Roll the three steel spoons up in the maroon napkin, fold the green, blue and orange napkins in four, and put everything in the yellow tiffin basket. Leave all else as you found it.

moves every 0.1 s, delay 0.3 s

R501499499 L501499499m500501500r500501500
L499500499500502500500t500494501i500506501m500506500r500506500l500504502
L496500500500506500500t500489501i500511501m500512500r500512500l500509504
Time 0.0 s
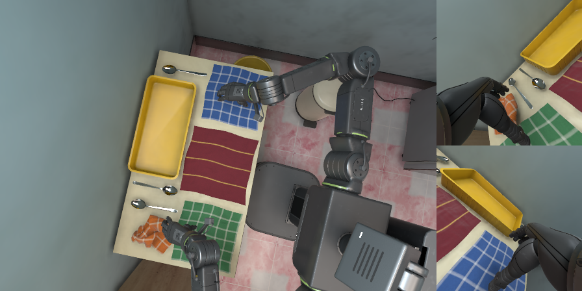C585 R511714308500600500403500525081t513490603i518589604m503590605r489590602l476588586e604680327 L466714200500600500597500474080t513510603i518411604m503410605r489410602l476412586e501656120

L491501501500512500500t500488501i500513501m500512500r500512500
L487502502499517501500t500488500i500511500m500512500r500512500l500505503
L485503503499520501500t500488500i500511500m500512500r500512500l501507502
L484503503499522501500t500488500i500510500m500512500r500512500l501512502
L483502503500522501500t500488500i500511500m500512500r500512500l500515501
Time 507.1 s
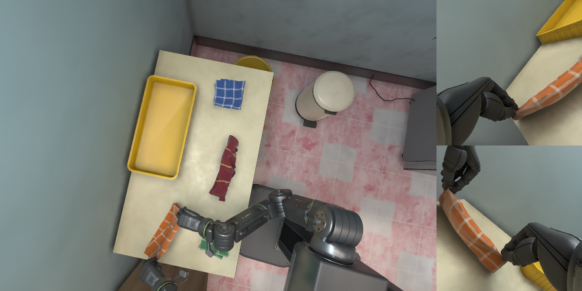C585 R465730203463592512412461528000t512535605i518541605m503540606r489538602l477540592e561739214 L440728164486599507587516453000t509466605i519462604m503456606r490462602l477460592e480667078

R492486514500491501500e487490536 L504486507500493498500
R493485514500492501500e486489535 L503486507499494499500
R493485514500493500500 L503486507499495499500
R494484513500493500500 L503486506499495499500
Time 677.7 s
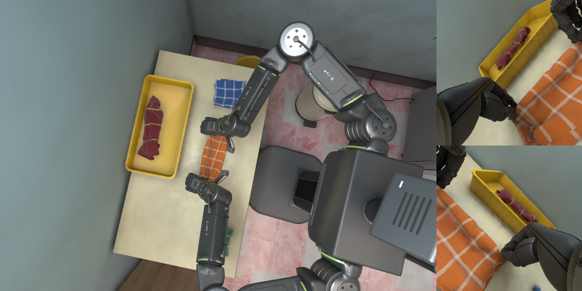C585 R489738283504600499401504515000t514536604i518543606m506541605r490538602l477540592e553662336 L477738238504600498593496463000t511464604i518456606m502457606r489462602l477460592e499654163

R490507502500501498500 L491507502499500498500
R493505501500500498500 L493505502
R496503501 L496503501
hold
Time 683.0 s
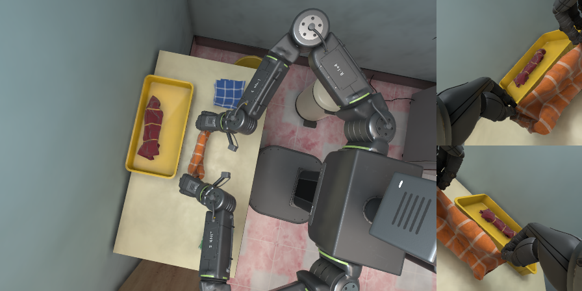C585 R486717284486599502402485515000t514536604i518543606m506541605r490538602l477540592e557653339 L474717238486599505592515463000t511464604i518456606m502457606r489462602l477460592e502644158

R516515495 L516515495
R516515495501500502500 L516515495501500502500
R516515495 L516515496
R516515496 L516515496
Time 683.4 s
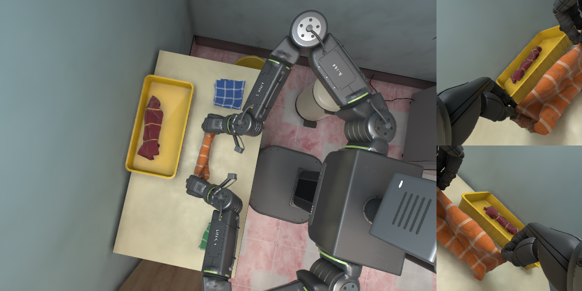C585 R491722283484599502402484515000t514536604i518543606m506541605r490538602l477540592e558657340 L479722237485599506592516464000t511464604i518456606m502457606r489462602l477460592e501647158

R516515496500500501500 L516515496500500501500
R516515495 L516515495e498511505
R516515495500501502500 L517515495501500502500e498512505
R516514495 L516515495e498511505
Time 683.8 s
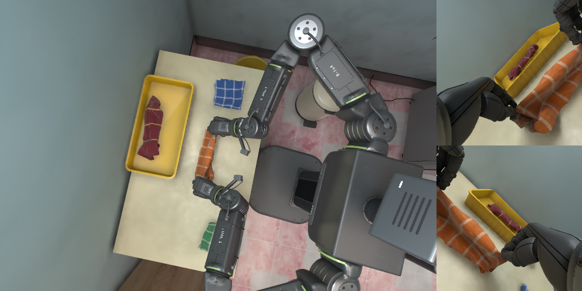C585 R495726281482598503403482515000t514536604i518543606m506541605r490538602l477540592e559661340 L483726236484598506591518464000t511464604i518456606m502457606r489462602l477460592e500652158

R516514496 L516514496
R517514496500500501500e499509498 L516514495
R517514496 L517514496500500501500
R517514495501500501500 L518514495
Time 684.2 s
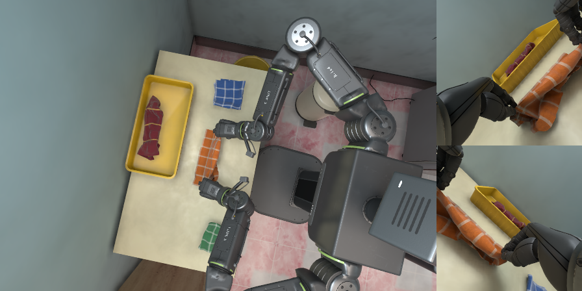C585 R500732280481598503403480515000t514536604i518543606m506541605r490538602l477540592e559665341 L488732235482598507591520464000t511464604i518456606m502457606r489462602l477460592e499655159

R517513494 L518514495501500501500
R518513495501500502500 L518513495501500501500
R518513495 L517512495e499513505
R517511495 L517511496500500501500e498503515
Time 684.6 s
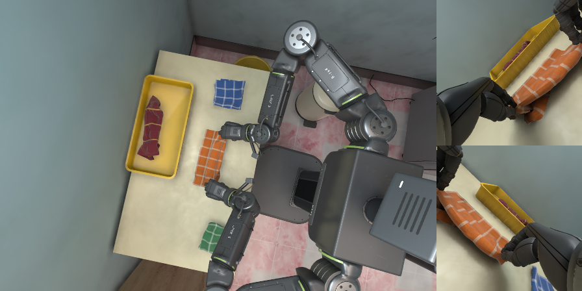C585 R505737279480598503403480515000t514536604i518543606m506541605r490538602l477540592e559668340 L494736233481598507591520464000t511464604i518456606m502457606r489462602l477460592e499659161

R515510496 L514510496e497490522
R511507497 L512508497e497483527
R509506498 L508505497500500501500e498482524
L506503498e499488518
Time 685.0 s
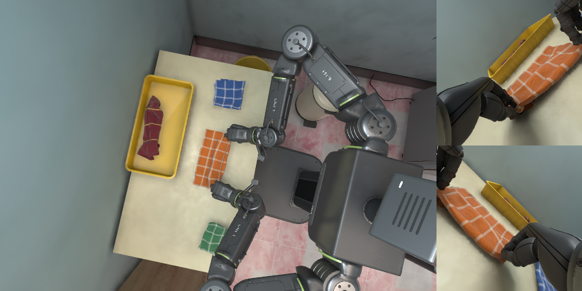C585 R511741277478598504404478515000t514536604i518543606m506541605r490538602l477540592e559673340 L499741232480598508591522464000t511464604i518456606m502457606r489462602l477460592e498663162

hold
hold
hold
hold
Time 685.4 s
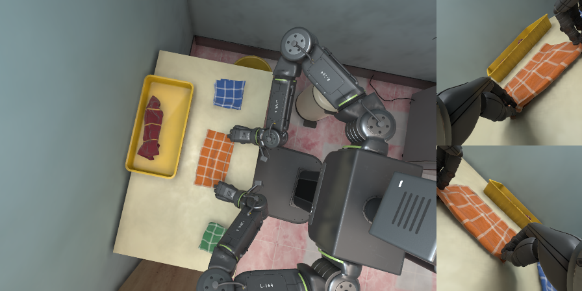C585 R513743277478598504404478515000t514536604i518543606m506541605r490538602l477540592e559675340 L501743231479597508591522464000t511464604i518456606m502457606r489462602l477460592e497659170

R501499499t502524487i498486494m499494496r499502501l499502500 Lt505475487i498515493m502508495r500498500l500498500
Rt500508495i499499499m498503499r499510501l498508501 L501499499t503490495i499503498m501498498r500493500l498491501
R502498499t499490499i500511500m498513500r499518501l499517501 L501498499t502509500i499490500m501488500r498480502l499483501e500495502
R502498499t499483501i500516501m499515501r499517500l500518500 L502497499t502517500i499485499m501486499r499482500l500483500e500494503
R502497499t500481501i499516499m499514500r501511500l501512499 Lt501520501i500485499m501487499r501487500e500494504
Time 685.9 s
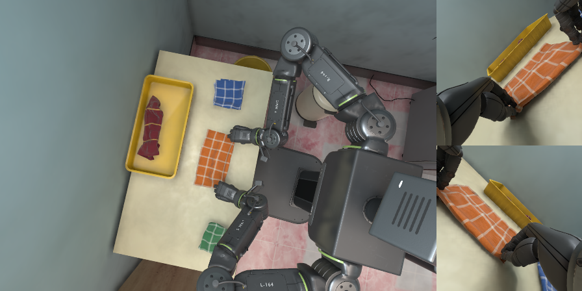C585 R513743277478598504404478515000t514536604i518543606m505542605r489539602l477541592e559675340 L502743231479597508591522464000t511464604i518456606m503457606r489461602l477459592e497658171

R502497499t500489501i500510499m499508500r501506499l501506499 L503497499t500511501i500492500r501494499l501493499
Rt500497500i500503499m500504500l501503500 Lm500497500e500495503
R502498499 L502498499
R502498499r500501500 L502498500t500499500
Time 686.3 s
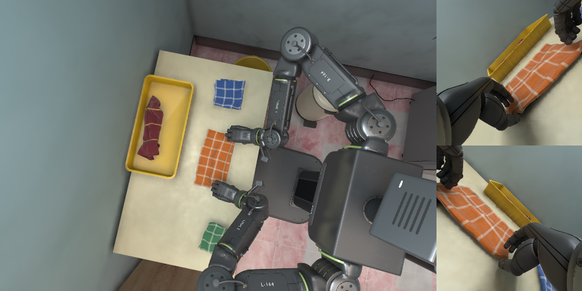C585 R514742276478598504404478515026t513520604i518559606m503557605r489558603l476559592e559675340 L502742231479597508591522464026t513480604i518441605m504442605r489442603l476441592e498657172

hold
hold
L501499499
hold
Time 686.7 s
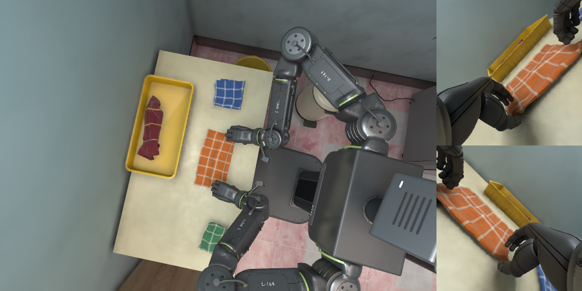C585 R514742276478598504404478515028t513519604i518560605m504560605r489560602l477562592e559675340 L502742231479597508591522464028t513481605i518440605m504440605r489440602l476438592e498656173

hold
R501494500 L501495499500500499500e501492500
R501489500499500498500 L500489500499500498500
R498482500499500496500 L498482500499500496500
R494478501499501495500e499480501 L494479501498499495500
R486481503499502494500e497479500 L487481502498498494500
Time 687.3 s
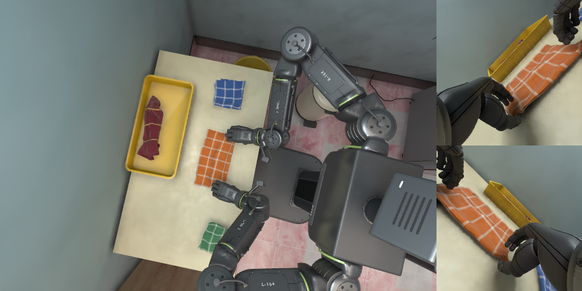C585 R514741276478598504404478515028t513519604i518560605m504560605r489560602l477562592e559674340 L502741231479597508591522464028t513481605i518440605m504440605r489440602l476438592e498655173

R479486504499503493500e494480498 L480486503498497494500
R475493505499503493500e493485497 L475492504498496494500
R473497505499503494500e490489493 L473497504498495494500
R472500506499503494500 L473500504498495494500e501499494
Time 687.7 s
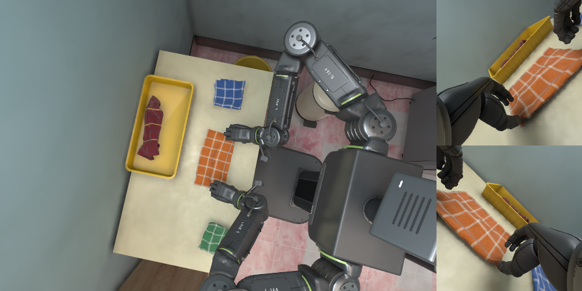C585 R513736277483599503403483516028t513519604i518560605m504560605r489560602l477562592e560669341 L501736231484599506592517464028t513481605i518440605m504440605r489440602l476438592e499648171

R473503506499504494500 L473503504498496494500e499508491
R473505507499504495500 L474505504499496495500e497517488
R474507506499503495500 L474507504499497495500e497521490
R476507505499503496500 L477507503499497496500e497522491
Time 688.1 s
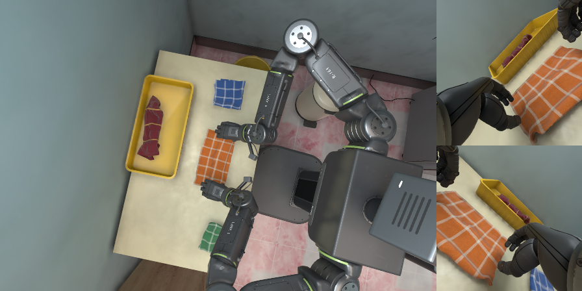C585 R504734279491600502402491520028t513519604i518560605m504560605r489560602l477562592e557665339 L492734232491600503594510469028t513481605i518440605m504440605r489440602l476438592e500644169

R479507505499502497500 L480507503499498496500e497522491
R484504504499502498500 L484505502499498497500e498517494
R488503503499501498500 L489504501e499511499
L494503500
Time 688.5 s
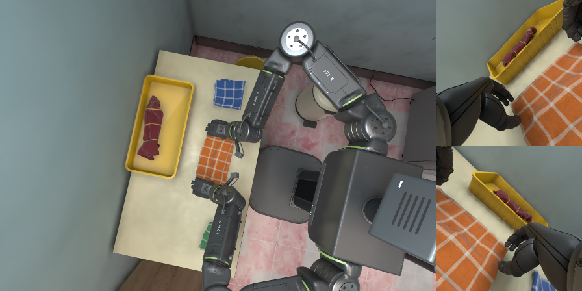C585 R496737281497600501403497523028t513519604i518560605m504560605r489560602l477562592e554664337 L484736234497600501596503472028t513481605i518440605m504440605r489440602l476438592e499650165

L497500500500499500500
hold
hold
hold
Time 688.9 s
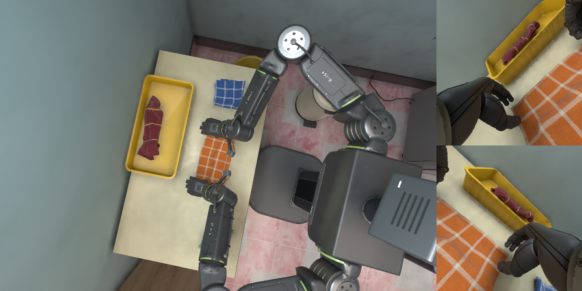C585 R491738282500600500403500525028t513519604i518560605m504560605r489560602l477562592e552664335 L479738234500600500597500474028t513481605i518440605m504440605r489440602l476438592e499654164

R500505500 L501505499
R500511501 L501511499
R500515501 L500515499
R500517501 L500517499e498517500
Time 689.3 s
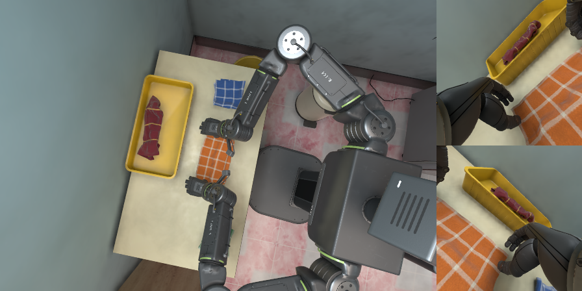C585 R491738282500600500403500525028t513519604i518560605m504560605r489560602l477562592e552664335 L479738235500600500597500475028t513481605i518440605m504440605r489440602l476438592e499654164

R500517501 L500517499e498519498
R500516501 L501516498e499520498
R500512501 L501511498e499516497
R501507500
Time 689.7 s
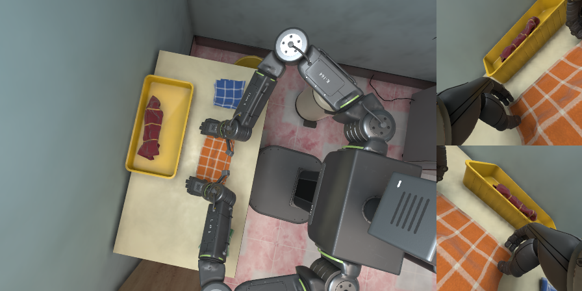C585 R490743282500600500403500525028t513519604i518560605m504560605r489560602l477562592e551667335 L479743234500600500597500475028t513481605i518440605m504440605r489440602l476438592e498657164

hold
hold
L500501500i500501500
hold
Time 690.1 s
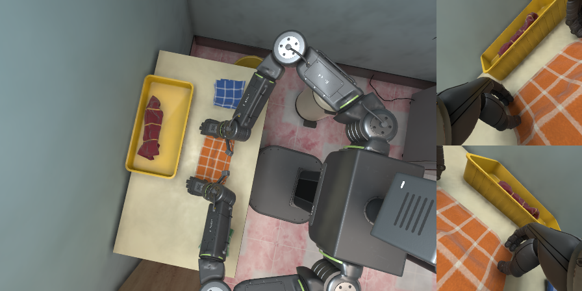C585 R490746283500600500403500525028t513519604i518559605m504560605r489560602l477562592e551669334 L479746234500600500597500475028t513481605i518440605m504440605r489440602l476438592e498662163

Rt500505500i500496500m500496500r500495500l500496500 Lt500494500i500505500m500504500r500506500l500505500
Li500505500
Ri500495500m500496500r500495500l500495500 Li500506500m500505500r500506500l501505500
Rt500504500i500495500m500496500r500495500l500495500 Lt500495500i500506500m500505500r500506500l501505500
Rt500504500i500495500m500496500r500495500l500495500 Lt500494500i500506500m500505500r500506500l500505500
Rt500504500i500495500m500496500r500495500l500494500 Lt500494500i500506500m500505500r500506500l500505500
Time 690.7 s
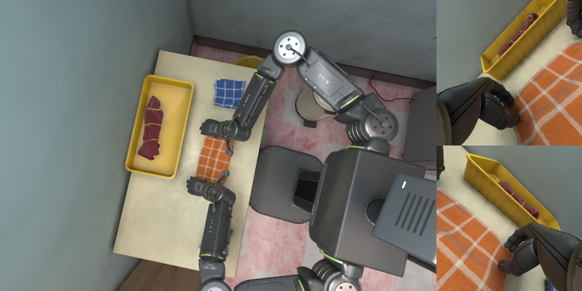C585 R490746283500600500403500525023t513522604i518557605m504557605r489556602l477559592e551669334 L479746234500600500597500475022t513478605i518443605m504443605r489444603l476442592e498663163

Rt500505500i500495500m500496500r500495500l500494500 Lt500494499i500506499m500505500r500506499l500505500
Rt500505500i500495500m500496500r500495500l500494500 Lt500493499i500506499m500505500r500506499l500505500
Rt500505500i500495500m500496500r500495500l500494500 Li500505500m500505500r500506500l500505500
Rt500506500i500495500m500495500r500495500l500494500 Lt500496500i500504500m500505500r500505500l500505500
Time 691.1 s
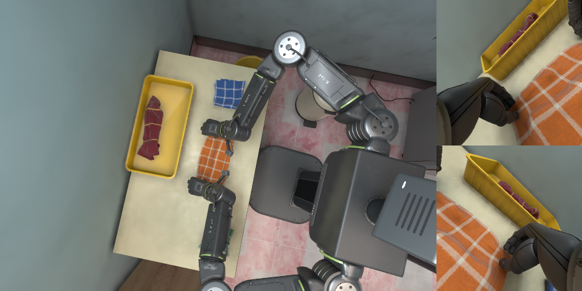C585 R490746283500600500403500525015t512525605i518552605m504552605r489551602l477552592e551669334 L479746234500600500597500475010t512472605i518450606m504449605r489451603l477448592e498663163

Rt500506500i500495500m500495500r500495500l500494500 Lt500495500i500505499m500505500r501505500l500505500
Rt500507499i500494499m500495500r500495500l501495499 Lt500494500i500506499m500505500l500505500
Rt500507500i500494499m500495500r500495500 Lm500506500l500505500
Rt500503499i500494498m500495500 Lt500498499i500506498m500506499r500501500
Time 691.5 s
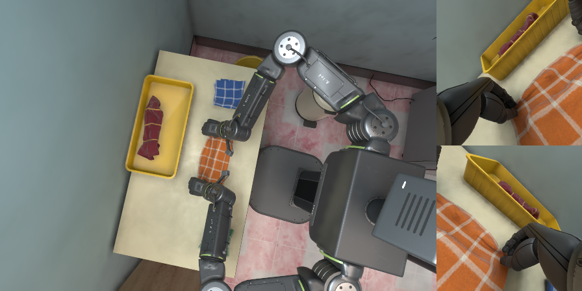C585 R490746282500600500403500525006t512529605i518547606m504548605r489545602l476546592e551669334 L479746234500600500597500475001t512468605i518455606m504454605r489457602l477453592e498663163

Rm500494500 Lt501483494i499508497m500504497
Rt501516495i498493498m500496498 Lt503471488i498513494m501506495l501500500
Rt503528489i498488495m500495496 Lt504463482i497517492m501508494
Rt504537482i497483492m501493495
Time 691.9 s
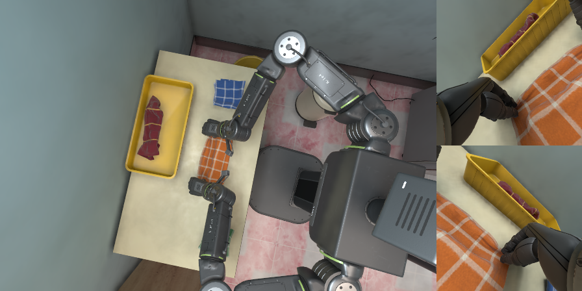C585 R490746282500600500403500525000t512531606i519543606m504543606r489539602l477540591e551668334 L479746234500600500597500475000t512469606i518457606m503459607r490461602l476460592e498662163

Rt504537483i497483492m501491495
Lm501508496
Rt505535483
hold
